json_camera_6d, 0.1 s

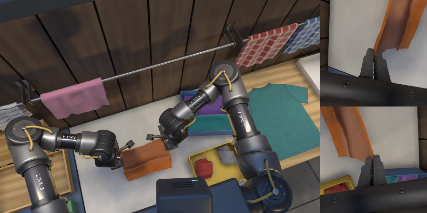R 12 145 1091, -22 20 96, -31 -94 12, 3. L -184 206 1062, 3 11 99, 31 94 -12, 4. Camera 1284, 0 -42 -91
{"right": {"position": [0.012, 0.145, 1.091], "rotation": [-0.926, 0.267, -0.268, -0.308, -0.943, 0.123], "gripper": 0.003}, "left": {"position": [-0.184, 0.206, 1.062], "rotation": [0.949, -0.315, 0.008, 0.314, 0.942, -0.117], "gripper": 0.004}}

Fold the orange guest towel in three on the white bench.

{"right": {"position": [0.002, 0.105, 1.065], "rotation": [-0.919, 0.281, -0.277, -0.307, -0.950, 0.056], "gripper": 0.000}, "left": {"position": [-0.197, 0.167, 1.036], "rotation": [0.951, -0.309, 0.004, 0.309, 0.950, -0.054], "gripper": 0.006}}
